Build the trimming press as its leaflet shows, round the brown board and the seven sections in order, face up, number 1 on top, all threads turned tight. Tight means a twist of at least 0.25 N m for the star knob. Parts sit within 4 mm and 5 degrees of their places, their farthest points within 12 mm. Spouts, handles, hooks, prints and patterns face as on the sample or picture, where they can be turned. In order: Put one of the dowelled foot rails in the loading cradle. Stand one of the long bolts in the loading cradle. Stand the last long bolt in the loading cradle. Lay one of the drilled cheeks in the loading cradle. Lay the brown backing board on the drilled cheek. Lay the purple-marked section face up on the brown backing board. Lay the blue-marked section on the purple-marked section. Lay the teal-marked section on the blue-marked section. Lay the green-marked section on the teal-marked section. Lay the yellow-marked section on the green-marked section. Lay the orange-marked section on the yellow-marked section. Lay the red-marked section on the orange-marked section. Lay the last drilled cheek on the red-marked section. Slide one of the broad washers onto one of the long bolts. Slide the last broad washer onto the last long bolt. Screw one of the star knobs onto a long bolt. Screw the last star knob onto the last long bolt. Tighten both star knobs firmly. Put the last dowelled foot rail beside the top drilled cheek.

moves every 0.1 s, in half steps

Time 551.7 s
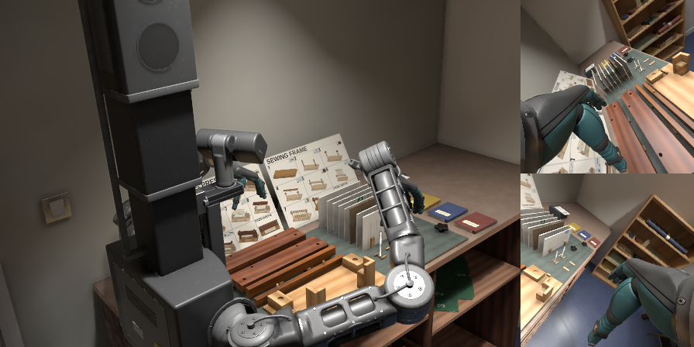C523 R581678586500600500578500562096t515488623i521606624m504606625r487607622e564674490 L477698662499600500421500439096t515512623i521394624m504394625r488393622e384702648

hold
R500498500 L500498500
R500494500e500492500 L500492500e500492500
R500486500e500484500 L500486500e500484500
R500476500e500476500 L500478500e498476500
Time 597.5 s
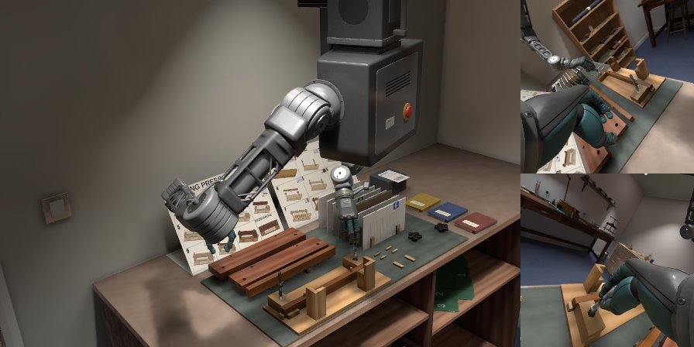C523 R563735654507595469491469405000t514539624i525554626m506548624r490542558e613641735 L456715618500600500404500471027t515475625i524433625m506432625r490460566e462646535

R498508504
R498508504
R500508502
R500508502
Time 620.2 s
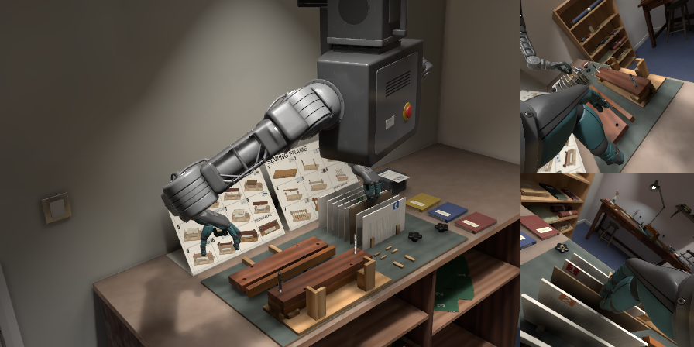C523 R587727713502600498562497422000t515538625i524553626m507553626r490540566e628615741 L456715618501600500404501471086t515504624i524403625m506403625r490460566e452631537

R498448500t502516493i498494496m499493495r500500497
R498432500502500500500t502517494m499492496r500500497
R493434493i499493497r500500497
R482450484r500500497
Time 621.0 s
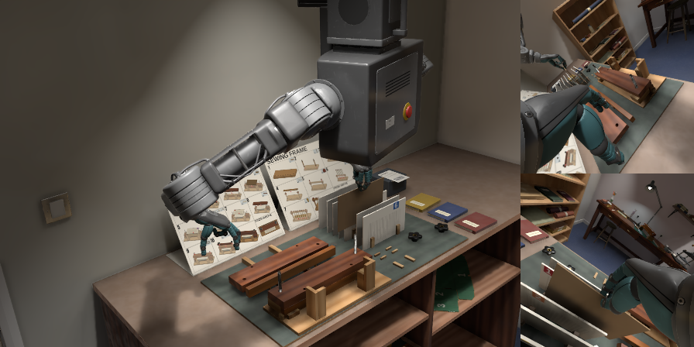C523 R574711703501600499562499422000t515541624i524554625m506553625r490540559e626614742 L456715618501600500404501471086t515504624i524403625m506403625r490460566e452631537

R391500415
R389500415e386572509
R389500415t501515494r500501499e379564502
R389500415
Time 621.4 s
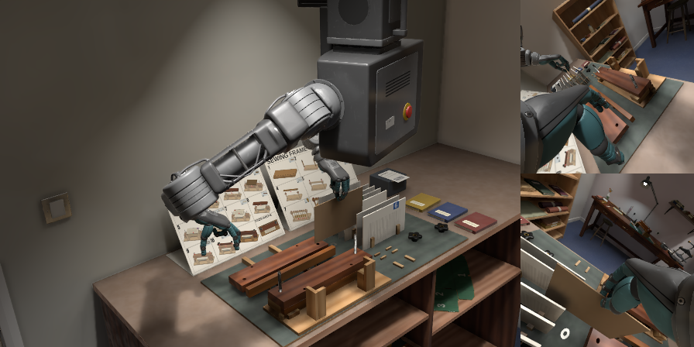C523 R552711685501600499562499422000t515541624i524554625m506553625r490542556e604629744 L456715618501600500404501471086t515504624i524403625m506403625r490460566e452631537

R396496410
R402492402498500500500
R422484392496500498500
R441476381496500498500
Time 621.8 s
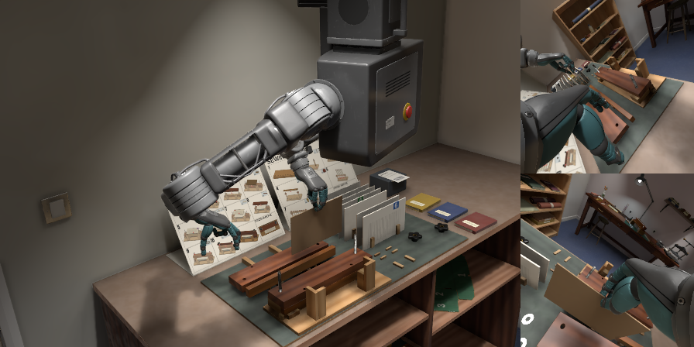C523 R532709666502600498562498422000t515541624i524554625m506553625r490542556e580641737 L456715618501600500404501471086t515504624i524403625m506403625r490460566e452631537

R468466374494500497500e413532454
R491460370494500497500
R513458373494500497500
R531456373492500497500
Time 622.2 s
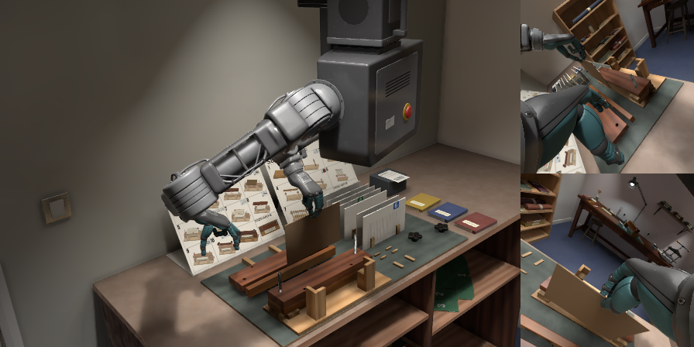C523 R528703643504600496562494422000t515541624i524554625m506553625r490542556e564647728 L456715618501600500404501471086t515504624i524403625m506403625r490460566e452631537

R544460380493500495500
R553464389493500495500
R550476411494500495500
R537490442494500497500
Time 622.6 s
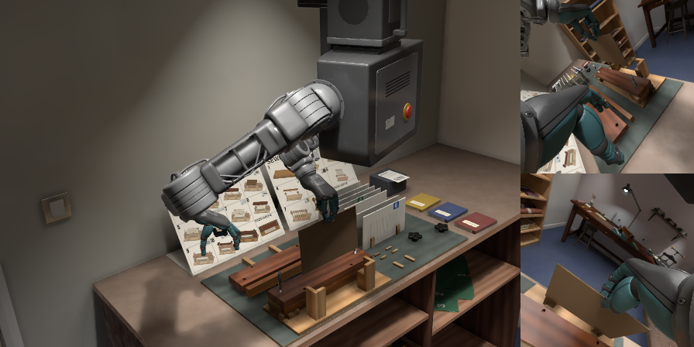C523 R539694617507599491562489422000t515541624i524554625m506553625r490542556e557653717 L456715618501600500404501471086t515504624i524403625m506403625r490460566e452631537

R522502470496500498500
R510504487
hold
hold
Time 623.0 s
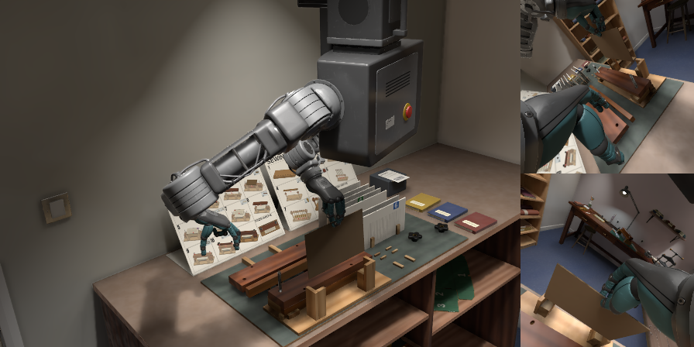C523 R542695612508599490562487423000t515541624i524554625m506553625r490542556e557655715 L456715618501600500404501471086t515504624i524403625m506403625r490460566e452631536

hold
R495512491495498489500
R492524485490494479500
R491530487492494481500
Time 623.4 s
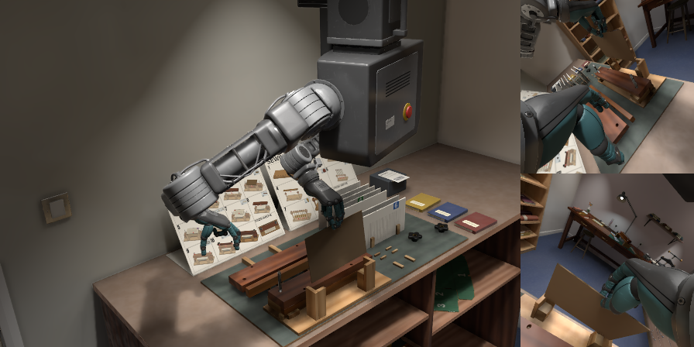C523 R541696611513598488562483423000t515541624i524554625m506553625r490542556e556657713 L456715618501600500404501471086t515504624i524403625m506403625r490460566e452631536

R492530497495498491500
R494528501494500499500
R495530507492502501500
R498542518486502502500
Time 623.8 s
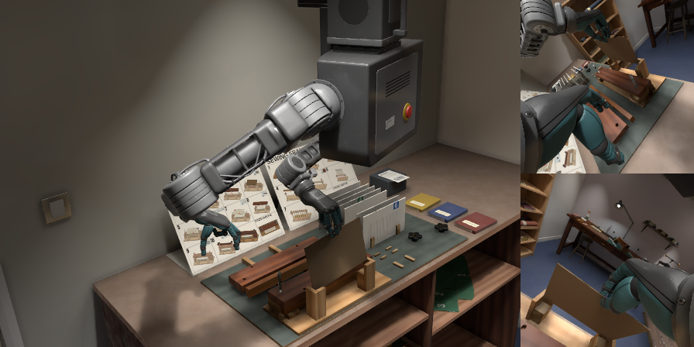C523 R540702610519597483562475426000t515541624i524554625m506553625r490542556e558659711 L456715618501600500404501471086t515504624i524403625m506403625r490460566e452631536

R498558534478502498500
R484558549471502489500
R465548556468502480500
R457546558476502483500
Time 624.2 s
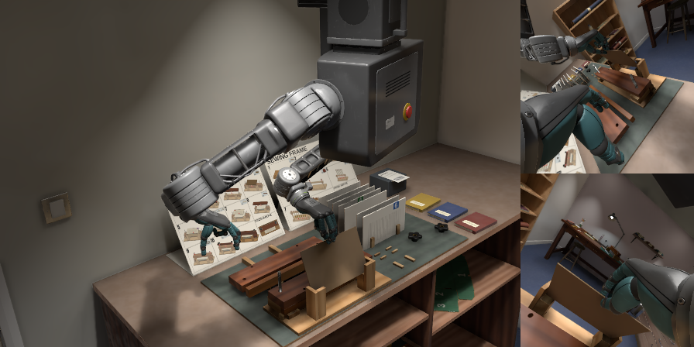C523 R538712617523592467559460430000t515541624i524554625m506553625r490542556e567662714 L456715618501600500404501471086t515504624i524403625m506403625r490460566e452631536

R460554552485500488500e489504489
R465562544491498493500e480504482
R467566541493498493500e479506475
R474568533493500495500t500517493i498495498r500501500
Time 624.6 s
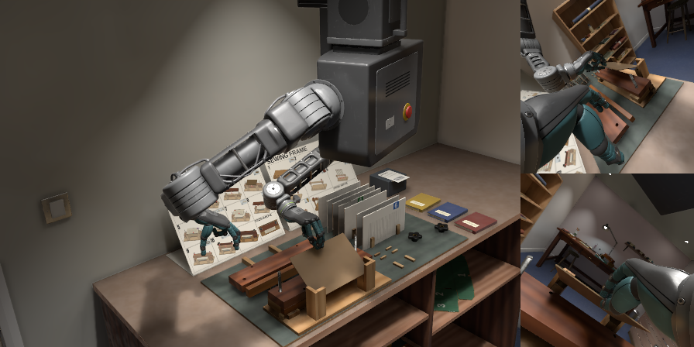C523 R530724628532584456555446436000t515538624i524552624m506552625r490542556e564663710 L456715618501600500404501471086t515504624i524403625m506403625r490460566e452631536

R479570526494500495500t500518493i499496499m500493497
R486566519496500496500
R490558513498500498500
R495542507498500498500
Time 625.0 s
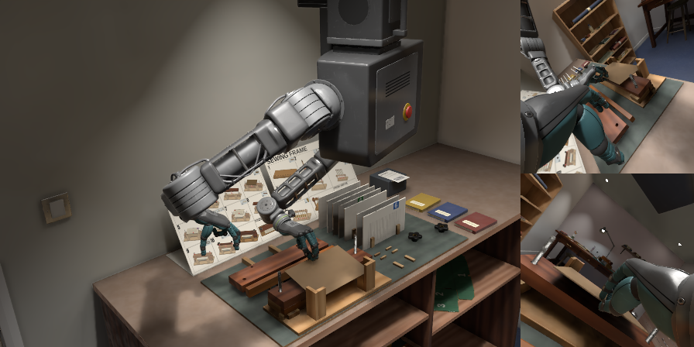C523 R526737632534581452552441439003t515534625i523552625m507553625r490543556e560666702 L456715618501600500404501471086t515504624i524403625m506403625r490460566e452631536

R498526504i499498499m499493498
R500512500
hold
hold
